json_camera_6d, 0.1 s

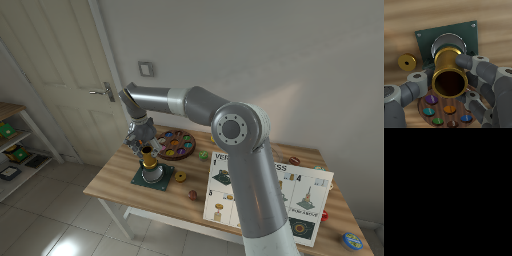R -203 109 727, 0 79 62, -90 -27 35, 44, tips 0 -32 175, 30 20 175, 0 35 178, -30 18 175. Base. Camera 724, 0 -78 -62
{"arm": {"position": [-0.203, 0.109, 0.727], "rotation": [-0.438, 0.556, -0.706, -0.899, -0.269, 0.346], "gripper": 0.044, "thumb": [0.000, -0.032, 0.175], "index": [0.030, 0.020, 0.175], "middle": [0.000, 0.035, 0.178], "ring": [-0.030, 0.018, 0.175]}, "base": [0.000, 0.000, 0.000]}

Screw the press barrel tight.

{"arm": {"position": [-0.206, 0.109, 0.728], "rotation": [-0.771, 0.398, -0.496, -0.636, -0.481, 0.603], "gripper": 0.030, "thumb": [0.000, -0.005, 0.165], "index": [0.030, 0.016, 0.174], "middle": [0.000, 0.013, 0.173], "ring": [-0.030, 0.016, 0.174]}, "base": [0.000, 0.000, 0.000]}
